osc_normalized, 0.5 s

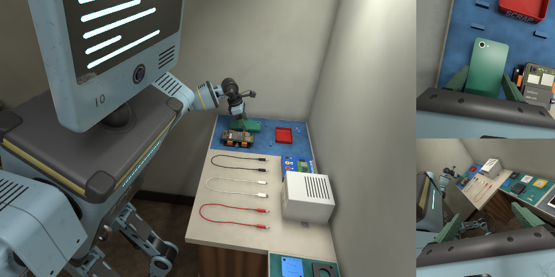R 368 -300 1139, 14 85 -51, 89 -34 -31, 110. L 272 677 825, 40 8 -91, 19 -98 0, 72. Base. Camera 485 -392 1567, -28 74 -61, 94 35 0

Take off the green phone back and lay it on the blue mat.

[0.000, 0.000, 0.000, 0.000, 0.000, 0.000, -1.00, -0.001, 0.002, -0.039, -0.004, -0.001, 0.001, -0.58, 0.000, 0.000, 0.000]
